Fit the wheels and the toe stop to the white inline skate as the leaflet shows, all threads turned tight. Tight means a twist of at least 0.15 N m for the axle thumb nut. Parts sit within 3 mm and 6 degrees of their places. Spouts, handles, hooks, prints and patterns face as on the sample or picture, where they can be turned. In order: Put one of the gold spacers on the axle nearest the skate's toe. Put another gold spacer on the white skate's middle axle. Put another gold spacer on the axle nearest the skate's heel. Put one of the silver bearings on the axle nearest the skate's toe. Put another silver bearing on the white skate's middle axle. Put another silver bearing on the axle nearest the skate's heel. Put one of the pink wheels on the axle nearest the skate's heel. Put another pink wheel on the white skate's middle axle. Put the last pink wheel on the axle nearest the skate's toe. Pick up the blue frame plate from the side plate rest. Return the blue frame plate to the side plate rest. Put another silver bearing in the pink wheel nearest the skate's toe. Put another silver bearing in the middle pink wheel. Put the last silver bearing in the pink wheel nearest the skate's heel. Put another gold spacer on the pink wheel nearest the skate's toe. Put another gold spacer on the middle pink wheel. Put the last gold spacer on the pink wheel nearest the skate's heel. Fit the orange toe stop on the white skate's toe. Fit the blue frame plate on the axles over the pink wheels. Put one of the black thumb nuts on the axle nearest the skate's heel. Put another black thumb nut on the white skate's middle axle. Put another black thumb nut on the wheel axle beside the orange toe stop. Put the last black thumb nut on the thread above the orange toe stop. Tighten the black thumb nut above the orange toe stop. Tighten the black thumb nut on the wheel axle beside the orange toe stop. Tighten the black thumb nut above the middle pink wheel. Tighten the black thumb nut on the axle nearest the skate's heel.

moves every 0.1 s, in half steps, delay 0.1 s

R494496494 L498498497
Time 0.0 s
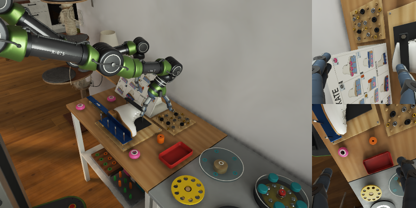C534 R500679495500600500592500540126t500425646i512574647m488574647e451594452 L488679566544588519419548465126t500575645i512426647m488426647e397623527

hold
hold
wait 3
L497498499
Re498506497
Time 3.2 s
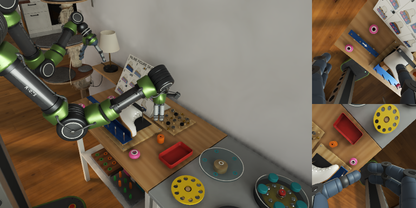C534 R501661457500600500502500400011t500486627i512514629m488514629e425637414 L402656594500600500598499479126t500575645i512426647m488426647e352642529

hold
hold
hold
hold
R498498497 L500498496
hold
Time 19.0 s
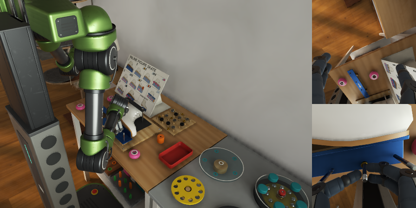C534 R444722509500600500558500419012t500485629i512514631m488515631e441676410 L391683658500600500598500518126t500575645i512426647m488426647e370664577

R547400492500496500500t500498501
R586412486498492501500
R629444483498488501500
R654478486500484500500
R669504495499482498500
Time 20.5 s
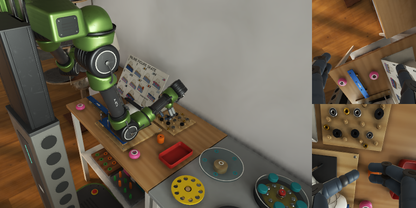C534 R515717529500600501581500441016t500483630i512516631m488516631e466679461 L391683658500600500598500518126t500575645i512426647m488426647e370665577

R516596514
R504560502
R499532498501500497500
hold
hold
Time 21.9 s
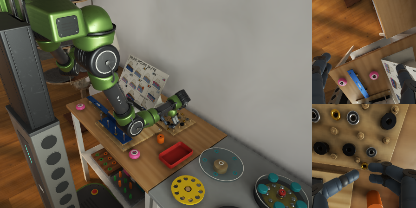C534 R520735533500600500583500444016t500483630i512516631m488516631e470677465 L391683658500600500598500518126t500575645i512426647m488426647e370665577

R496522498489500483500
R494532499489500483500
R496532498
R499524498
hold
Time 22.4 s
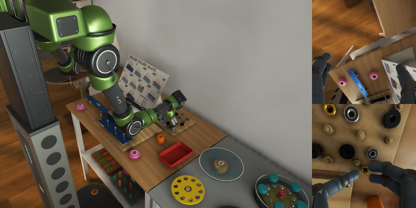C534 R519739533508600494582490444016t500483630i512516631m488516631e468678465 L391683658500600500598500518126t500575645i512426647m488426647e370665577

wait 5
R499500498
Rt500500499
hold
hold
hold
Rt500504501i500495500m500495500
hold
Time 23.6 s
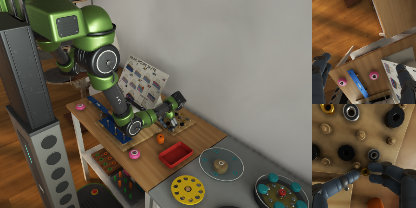C534 R519741533508599494582490444015t500483629i512516631m488515631e468678465 L391683658500600500598500518126t500575645i512426647m488426647e370665577

Rt500504501i500495500m500495500
Rt500505500i500494500m500495500
Rt500505500i500495500m500495500
Rt500501500i500499500m500495500
Rt500502498i500498498m500499499
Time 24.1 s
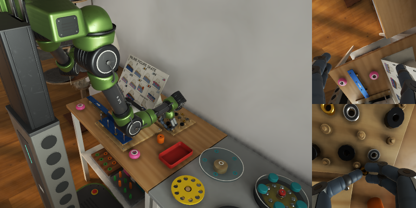C534 R519740533508599494582490444004t500489630i512510632m488509631e468678465 L391683658500600500598500518126t500575645i512426647m488426647e370665577

Rt500504497i500496497m500498498
Ri500496497m500499498
R499502498t500503498
Rt500502499
hold
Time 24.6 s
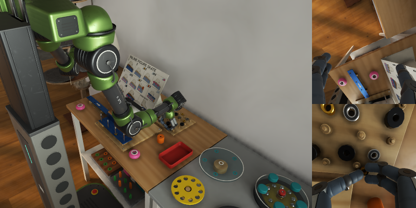C534 R519741533508599494582490444002t500491628i512510631m488508630e468678465 L391683658500600500598500518126t500575645i512426647m488426647e370665577

Rt500501500
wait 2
R501492497
R500478496
R500454496501500502500i500495497
R498430497503500505500
R488398496505502508500m500500501
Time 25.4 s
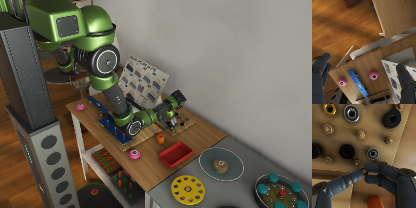C534 R519738533508600494582490444001t500490629i512509631m488508630e468678465 L391683658500600500598500518126t500575645i512426647m488426647e370665577

R473376491507504512500t500501500i500497498
R440376483507508512500
R406392474506510510500t500502499
R373422471504514507500t500503498i500497499m500499499
R353446469503516505500t500504498m500498499
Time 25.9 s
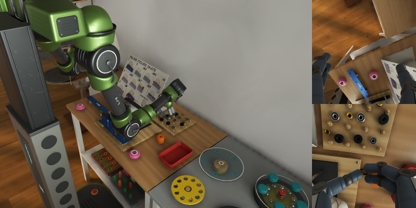C534 R509715531501600499580498440002t500489630i512508630m488508631e462680460 L391683658500600500598500518126t500575645i512426647m488426647e370665577

R341464472502518503500
R338472474501518502500
R336478480499518503500
R337480484499518503500
R337480484501520502500
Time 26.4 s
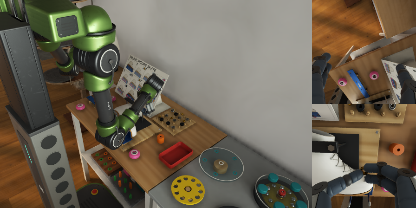C534 R481708527501600500573499432001t500490630i512508630m488508631e448683447 L391683658500600500598500518126t500575645i512426647m488426647e370665577

R337478484501520502500
R336478480501518502500
R341482479501518502500
R355512480501516502500
R377542480501514502500
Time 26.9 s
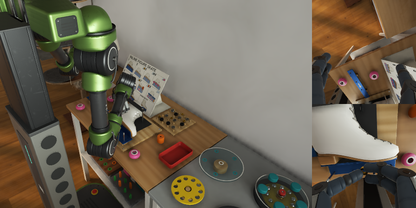C534 R448704524501600499563499423001t500490630i512508630m488508631e444682432 L391683658500600500598500518126t500575645i512426647m488426647e370664577

R415562485
R453564489
R480546494501502502500
R493526497
hold
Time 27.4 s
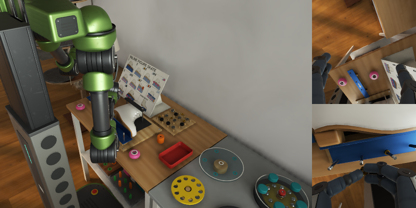C534 R432714522500600499558499419001t500490630i512508630m488508631e447681424 L391683658500600500598500518126t500575645i512426647m488426647e370664577

hold
R501500497
hold
R501504502
R500512507
R502518511
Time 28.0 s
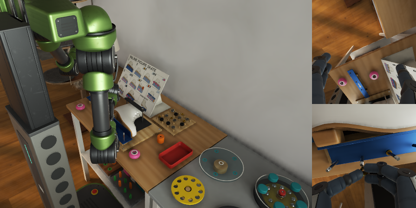C534 R431716522500600500558500419001t500490630i512508630m488508631e447681424 L391683658500600500598500518126t500575645i512426647m488426647e370664577

R500520507
R499520503
R499522498
R501528497
R501538497
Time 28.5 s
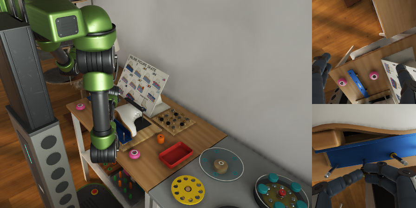C534 R431719523500600500558500419001t500490630i512508630m488508631e447681425 L391683658500600500598500518126t500575645i512426647m488426647e370664577

R501546497t500503498i500498499
R501550497i500497499
R501552497
R501550497
R501542497
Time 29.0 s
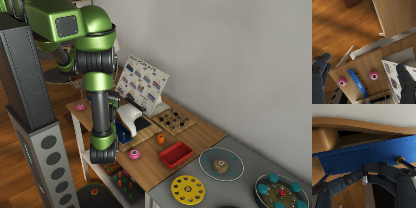C534 R431728524500600500558500419002t500490629i512509631m488508631e447680423 L391683658500600500598500518126t500575645i512426647m488426647e370664577

hold
hold
hold
hold
hold
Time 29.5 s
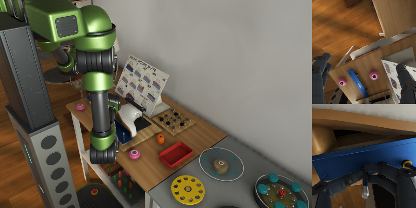C534 R431732524500600500558500419002t500490628i512509631m488509631e447680423 L391683658500600500598500518126t500575645i512426647m488426647e370664577

R501500497t500500499i500499499m500500499
R500486496t500496500i500503499m500504499
R501468497t500493501i500506499m500507499
R501442497t500493501i500507500m500507500
R501422497t500496501
R501408497
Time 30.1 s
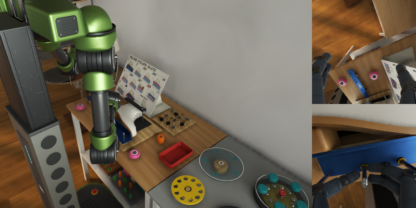C534 R432727524500600500558500419014t500484629i512515630m488515630e447680423 L391683658500600500598500518126t500575645i512426647m488426647e370664577

R506402494
R531398485500502500500
R562400475500504500500
R601426462500508500500
R631460453500510500500
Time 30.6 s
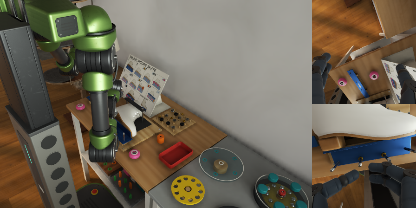C534 R437707522499600500557501418016t500483629i512516631m488516631e446681425 L391683658500600500598500518126t500575645i512426647m488426647e370664577

R649488451500510500500
R659504457499510498500
R663512471499512498500
R667516485499512498500
R667518506499512498500
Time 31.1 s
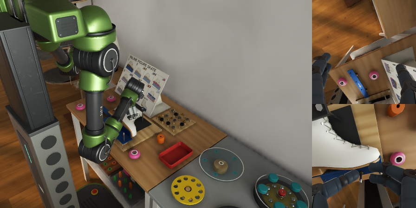C534 R467705514499600500551501414016t500483629i512516631m488516631e438681427 L391683658500600500598500518126t500575645i512426647m488426647e370664577

R664520525499512498500
R655522551499512498500
R646520574499512498500
R633518596501512497500
R622516612501512497500
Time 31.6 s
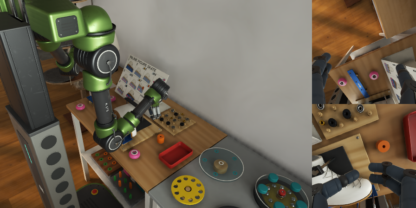C534 R498709523499600500544500410016t500483629i512516631m488516631e448683446 L391683658500600500598500518126t500575645i512426647m488426647e370664577

R609516625502512499500
R599518631502512499500
R587530632502512499500
R577550626502510499500
R558584600502508499500
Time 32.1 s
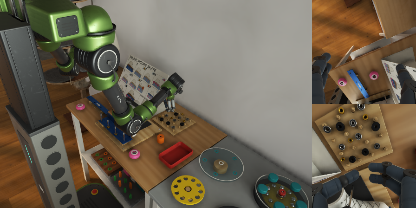C534 R521715550499600500536500407016t500483629i512516631m488516631e470675471 L391683658500600500598500518126t500575645i512426647m488426647e370665577

R540610572
R523610540
R509590518
R501556506
hold
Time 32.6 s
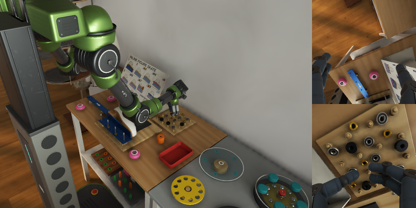C534 R526732560499600500534500406016t500483629i512516631m488516631e476671478 L391683658500600500598500518126t500575645i512426647m488426647e370665577

R499510498
hold
hold
hold
R499504498491500496500
R497508499481502493500
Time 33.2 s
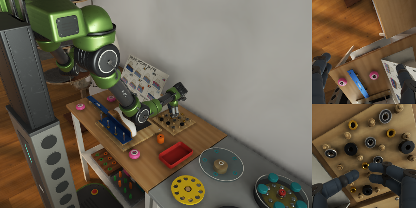C534 R526735560499600500534500406016t500483629i512516631m488516631e476671478 L391683658500600500598500518126t500575645i512426647m488426647e370665577

R496516500474502488500
R497522499472500489500
R497526499480500491500
R499526498
R499518498496500498500
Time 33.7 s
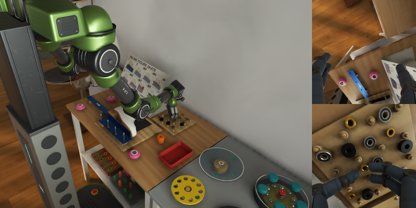C534 R526738560505599485533484407016t500483629i512516631m488516631e477668484 L391683658500600500598500518126t500575645i512426647m488426647e370665577

R501510497
hold
hold
hold
Rt500504501i500496500m500496500
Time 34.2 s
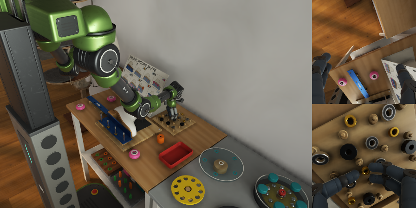C534 R526741561506598484533482407016t500483629i512516631m488516631e477668485 L391683658500600500598500518126t500575645i512426647m488426647e370665577

Ri500495500m500495500
Rt500504500i500495500m500495500
R500500496t500505500i500495500m500495500
Rt500505500i500495500m500495500
Rt500499500i500499500m500499500
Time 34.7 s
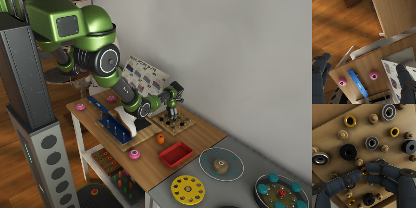C534 R526741560506598484533482407005t500489629i512511631m488511631e477668485 L391683658500600500598500518126t500575645i512426647m488426647e370665577

Rt500501499i500498498m500498498
Rt500502498i500497497m500497497
Rm500498498
Rt500503499m500497499
R501500497t500503499i500497499
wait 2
R501490497
R500474496
R499448494507500503500
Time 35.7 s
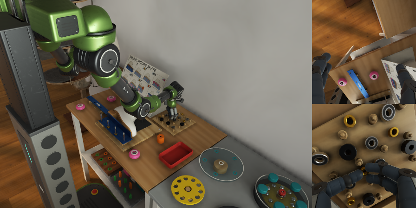C534 R526740560506598483533482407004t500490629i512510631m488510631e477668485 L391683658500600500598500518126t500575645i512426647m488426647e370665577

R496424486516500507500
R487398464524498508500
R473384434528494511500
R454388404521490508500
R434404383513488506500
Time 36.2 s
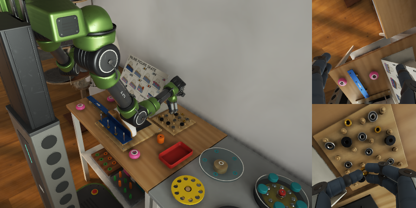C534 R522721553502600498535497406004t500490629i512510631m488510631e471675472 L391683658500600500598500518126t500575645i512426647m488426647e370665577

R405418390505486504500
R379428408501486502500
R358434440498488501500
R346438465498490501500
R338442491498490501500
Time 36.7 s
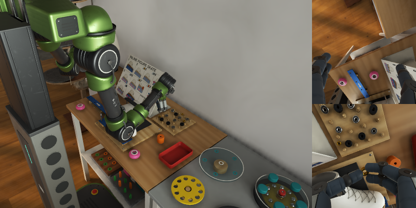C534 R499706537501600500543500410004t500490629i512510631m488510631e456681457 L391683658500600500598500518126t500575645i512426647m488426647e370665577

R335448504498490501500
R333452513499490503500
R333458515499492503500m500496497
R329464513499492503500
R327472510501490502500
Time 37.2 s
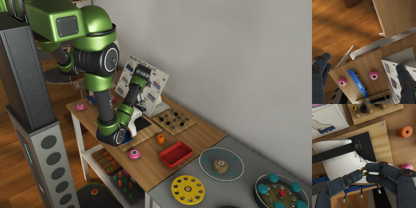C534 R470698539501600500548499412004t500490629i512510631m488510631e450682453 L391683658500600500598500518126t500575645i512426647m488426647e370664577

R327480502501490502500m500498499
R327490495501488502500t500502499i500498499
R331506486501488502500t500501502i500498501m500499502
R339530481499488503500t500499501i500500501m500501501
R365568481499490503500t500501500i500498500m500499500
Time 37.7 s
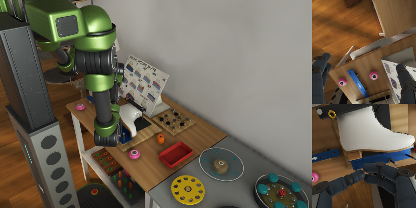C534 R436695539501600500555499416000t500493629i512507630m488507630e446683450 L391683658500600500598500518126t500575645i512426647m488426647e370665577

R398600484t500503498m500498499
R438602487501496502500i500498499
R470570490t500502499
Ri500498499
Rm500499500
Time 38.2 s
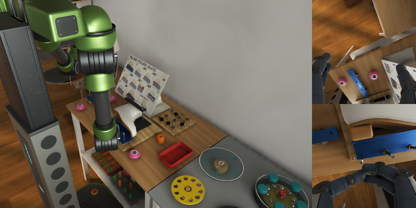C534 R419711537501600499558499418000t500494627i512505630m488505629e446683443 L391683658500600500598500518126t500575645i512426647m488426647e370665577

hold
Rt500501500
R502498499t500500501i500500501
R517486504500490500500t500497501i500503500m500502500
R541472512501476497500t500493501i500507501m500507501
R575456526503456493500t500490501i500510500m500510501
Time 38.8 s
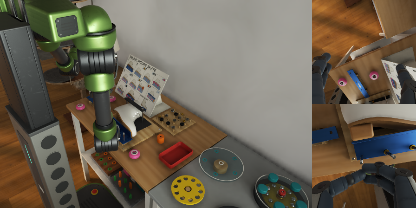C534 R419711537500600500559500419000t500494628i512505630m488505630e446683442 L391683658500600500598500518126t500575645i512426647m488426647e370664577

R607444539505438490500t500491501i500509501m500509501
R631440547509426487500
R647442550512422485500
R657452550517426485500i500501500
R660464548520432483500
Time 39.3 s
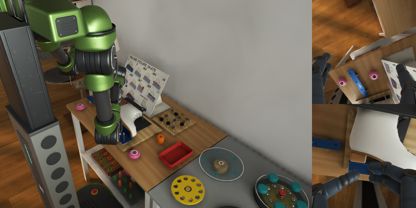C534 R440702544506600505585498448016t500483630i512516631m488516631e447682454 L391683658500600500598500518126t500575645i512426647m488426647e370664577

R662480547524440482500
R664494546526446481500
R662510544524456478500
R664524543519466474500
R660536541512474474500
